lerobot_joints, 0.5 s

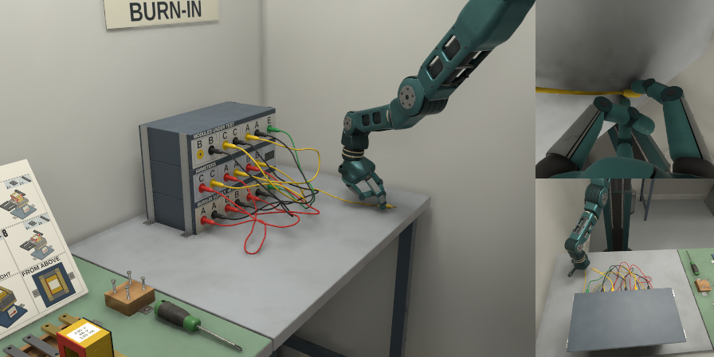R joints 28 35 37 6 -67 125, 426 -247 861, -49 -23 -84, -76 -35 55, 30, tips 0 30 106, 17 10 152, -17 10 152. Torso joints 836. Base. Camera -133 1079 1441, 55 -77 -34, -82 -58 -1
{"j1.pos": 28.3, "j2.pos": 34.6, "j3.pos": 37.2, "j4.pos": 5.9, "j5.pos": -67.4, "j6.pos": 125.0, "grip.pos": 20, "thumb_x.pos": 0.0, "thumb_y.pos": 29.6, "thumb_z.pos": 106.0, "index_x.pos": 17.3, "index_y.pos": 10.0, "index_z.pos": 152.4, "middle_x.pos": -17.2, "middle_y.pos": 9.9, "middle_z.pos": 152.4, "t1.pos": 835.6, "forward.pos": 0.0, "left.pos": 0.0, "turn_left.pos": 0.0}

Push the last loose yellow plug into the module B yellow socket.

{"j1.pos": 28.3, "j2.pos": 34.1, "j3.pos": 38.0, "j4.pos": 5.9, "j5.pos": -67.7, "j6.pos": 125.0, "grip.pos": 20, "thumb_x.pos": 0.0, "thumb_y.pos": 29.5, "thumb_z.pos": 106.1, "index_x.pos": 17.0, "index_y.pos": 9.9, "index_z.pos": 152.3, "middle_x.pos": -16.9, "middle_y.pos": 10.1, "middle_z.pos": 152.4, "t1.pos": 835.6, "forward.pos": 0.1, "left.pos": 0.0, "turn_left.pos": 0.0}
